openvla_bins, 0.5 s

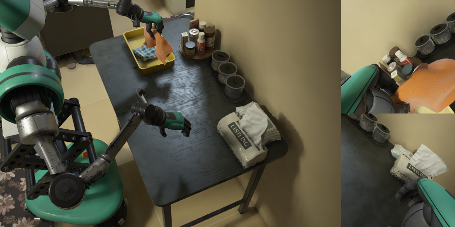R 11 67 1203, 3 62 79, 93 -30 20, 56, tips 15 12 124, 21 82 126, 4 82 125, -13 82 122, -28 85 109. L -61 -367 1492, 16 55 82, -93 37 -6, 9, tips 18 -27 126, 21 -53 126, 4 -50 127, -12 -48 122, -27 -49 110. Base. Camera 1127, -2 -61 -79

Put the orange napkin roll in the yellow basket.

128 128 128 128 128 128 147 128 128 128 128 128 128 128 128 128 128 128 128 128 128 128 107 87 180 132 135 123 1 128 128 128 128 128 128 128 128 128 128 128 128 128 128 128 128 128 128
